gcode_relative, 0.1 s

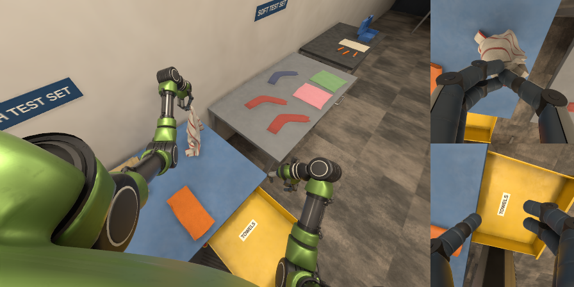R 449 -150 1099, 4 1 -100, -9 -100 -1, 50, tips 0 -34 145, 12 33 146, -12 33 146. L 701 413 1157, 0 0 -100, 95 -31 0, 0, tips 0 4 142, 12 -6 144, -12 -5 144. Base. Head 20 55. Camera 103 26 1794, 54 20 -82, 34 -94 0

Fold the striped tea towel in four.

T1 G91 G1 X-0.7 Y-0.3 Z4.9 A0.0 B0.0 C0.0 S50.8
T2 G91 G1 X-0.3 Y-1.1 Z4.7
